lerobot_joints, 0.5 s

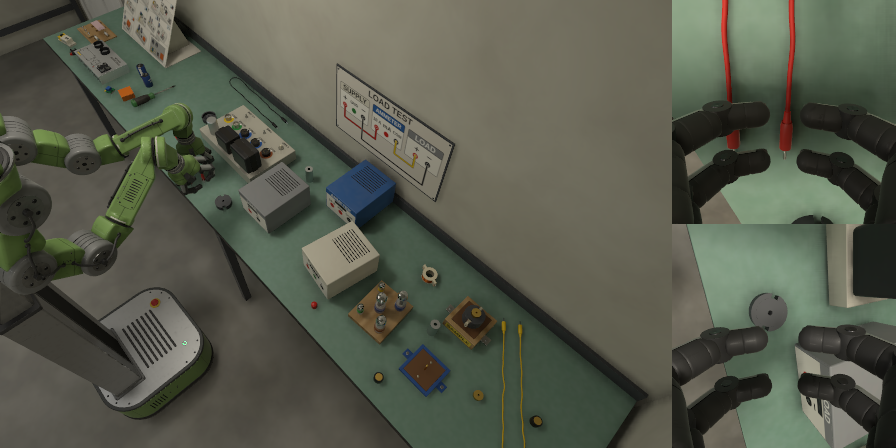R joints -17 -26 58 87 37 -114 59, 500 -71 170, 41 12 -91, 91 -11 39, 18, tips 19 -17 130, 18 17 130, -18 17 130, -18 -17 131. L joints -11 19 15 64 41 -120 -146, 557 105 34, 0 0 -100, 95 -31 1, 18, tips 18 17 130, 18 -17 130, -18 -17 130, -18 17 131. Torso joints 826. Base. Camera 212 -1014 1245, 38 41 -83, 73 -68 0
{"right_j1.pos": -16.8, "right_j2.pos": -26.2, "right_j3.pos": 57.8, "right_j4.pos": 86.5, "right_j5.pos": 37.4, "right_j6.pos": -113.7, "right_j7.pos": 59.2, "right_grip.pos": 14, "right_thumb_x.pos": 18.5, "right_thumb_y.pos": -17.2, "right_thumb_z.pos": 130.4, "right_index_x.pos": 18.4, "right_index_y.pos": 17.0, "right_index_z.pos": 130.1, "right_middle_x.pos": -18.4, "right_middle_y.pos": 16.9, "right_middle_z.pos": 130.2, "right_ring_x.pos": -18.4, "right_ring_y.pos": -16.7, "right_ring_z.pos": 130.6, "left_j1.pos": -11.0, "left_j2.pos": 18.6, "left_j3.pos": 14.7, "left_j4.pos": 64.3, "left_j5.pos": 41.0, "left_j6.pos": -120.0, "left_j7.pos": -146.4, "left_grip.pos": 14, "left_thumb_x.pos": 18.4, "left_thumb_y.pos": 17.0, "left_thumb_z.pos": 130.4, "left_index_x.pos": 18.4, "left_index_y.pos": -16.9, "left_index_z.pos": 130.3, "left_middle_x.pos": -18.4, "left_middle_y.pos": -16.8, "left_middle_z.pos": 130.4, "left_ring_x.pos": -18.4, "left_ring_y.pos": 17.1, "left_ring_z.pos": 130.9, "t1.pos": 825.8, "forward.pos": 0.0, "left.pos": 0.0, "turn_left.pos": 0.0}

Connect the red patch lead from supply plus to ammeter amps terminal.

{"right_j1.pos": -16.8, "right_j2.pos": -26.2, "right_j3.pos": 57.8, "right_j4.pos": 86.5, "right_j5.pos": 37.4, "right_j6.pos": -113.7, "right_j7.pos": 59.1, "right_grip.pos": 15, "right_thumb_x.pos": 18.5, "right_thumb_y.pos": -17.2, "right_thumb_z.pos": 130.4, "right_index_x.pos": 18.4, "right_index_y.pos": 17.3, "right_index_z.pos": 130.3, "right_middle_x.pos": -18.4, "right_middle_y.pos": 17.2, "right_middle_z.pos": 130.4, "right_ring_x.pos": -18.4, "right_ring_y.pos": -17.4, "right_ring_z.pos": 130.3, "left_j1.pos": -11.0, "left_j2.pos": 18.7, "left_j3.pos": 14.6, "left_j4.pos": 64.2, "left_j5.pos": 40.9, "left_j6.pos": -119.8, "left_j7.pos": -146.4, "left_grip.pos": 14, "left_thumb_x.pos": 18.4, "left_thumb_y.pos": 17.1, "left_thumb_z.pos": 131.1, "left_index_x.pos": 18.4, "left_index_y.pos": -16.5, "left_index_z.pos": 131.0, "left_middle_x.pos": -18.4, "left_middle_y.pos": -17.1, "left_middle_z.pos": 131.1, "left_ring_x.pos": -18.4, "left_ring_y.pos": 17.4, "left_ring_z.pos": 131.2, "t1.pos": 825.7, "forward.pos": 0.0, "left.pos": 0.0, "turn_left.pos": 0.0}
